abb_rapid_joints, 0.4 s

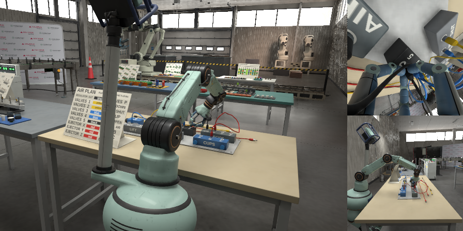R joints 3 44 65 35 77 -124, 574 108 69, -14 57 -81, -27 77 58, 8, tips 0 -8 130, 12 7 134, -13 4 134. Torso joints 218. Base. Camera -805 -393 510, 88 40 -25, 42 -91 3
MoveAbsJ [3.1,43.6,64.5,35.5,76.7,-124.4], vmax, fine, tool0;
g_MoveTo 8.3;
Set_thumb [0.0,-8.3,130.0];
Set_index [12.5,6.8,133.7];
Set_middle [-13.2,4.4,133.7];
Set_torso [218.3];
Set_base [0.0,0.0,0.0];

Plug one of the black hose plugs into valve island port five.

MoveAbsJ [3.1,44.3,64.5,35.5,76.2,-124.6], vmax, fine, tool0;
g_MoveTo 0.0;
Set_thumb [0.0,-7.2,129.7];
Set_index [3.0,1.7,127.4];
Set_middle [-2.1,1.4,127.5];
Set_base [0.1,0.0,0.0];
